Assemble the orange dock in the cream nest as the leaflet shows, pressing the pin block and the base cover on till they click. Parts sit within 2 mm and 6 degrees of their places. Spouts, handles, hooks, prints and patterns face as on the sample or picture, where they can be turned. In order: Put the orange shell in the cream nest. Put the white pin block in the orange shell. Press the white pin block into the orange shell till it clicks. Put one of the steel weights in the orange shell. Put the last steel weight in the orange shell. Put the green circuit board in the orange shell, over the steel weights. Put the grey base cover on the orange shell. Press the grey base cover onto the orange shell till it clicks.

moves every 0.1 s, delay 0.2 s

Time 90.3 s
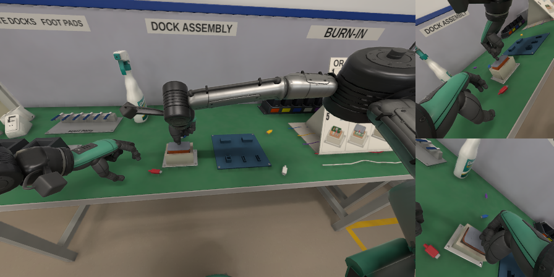C540 R478576343498600503492497600000t521544580i518547624m506543574r490540566l478539560e566517311 L443583319526594521462530413053t515487624i524420625m506419625r490460566l479461559e372542218 E486533

R500497500i499502501
R500490500i499503501
R504479497499499500500i500501500
R510471492499497499500i500499500
R519469483499495499500e524486490
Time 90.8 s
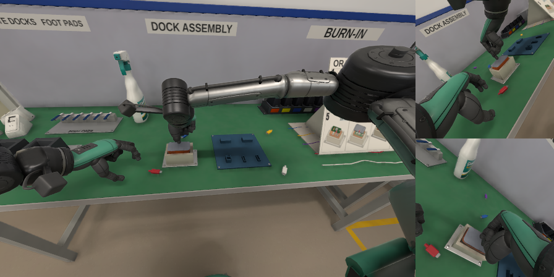C540 R478574343498600502492497600000t521544580i517550625m506543574r490540566l478539560e566517310 L443583319526594521462530413053t515487624i524420625m506419625r490460566l479461559e372542218 E486533

R528473474499492499500i500499500e535488486
R533477470499491499500e540491483
R533480470499491499500
R527484475499493499500 L500500500
R520488482498495499500
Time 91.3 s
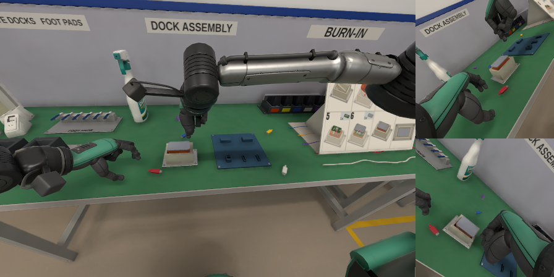C540 R490561332499600501481499598000t521544580i517548625m506543574r490540566l478539560e579511305 L443582318526594522462531413053t515487624i524420625m506419625r490460566l479461559e372542218 E486533

R511493490498497499500
R504497496
hold
hold
hold
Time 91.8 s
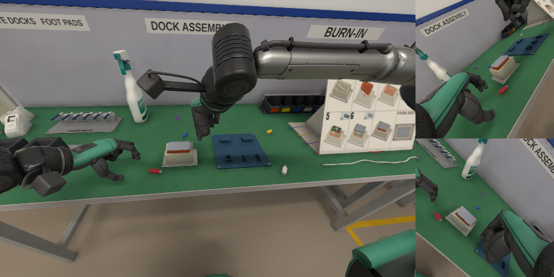C540 R497556325500600499475501597000t521544580i517548625m506543574r490540566l478539560e589511300 L443583319526594521462531413053t515487624i524420625m506419625r490460566l479461559e372542218 E486533

hold
Rt500500509i499510502m500500505r500500501
Rt498491530i499525505m499505523r500498515l500498507
Rt495467543i500546502m498528544r498510540l500502529
Rt495450534i502550498m498551545r497549553l497528547
Rt496454516i503530497m499558528r496566540l493559537
Rt498471501i502516496r499556516l494563514
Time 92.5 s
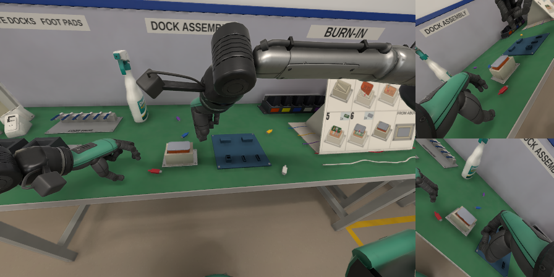C540 R497556325500600499475501597007t519537608i516570629m505548598r490538583l479536569e589511300 L443583319526594521462531413053t515487624i524420625m506419625r490460566l479461559e372542218 E486533

Rt499487498i503507498r501523500l499538498
Rm500505499r501509498l501514495
Rm500502499l500505497
hold
hold
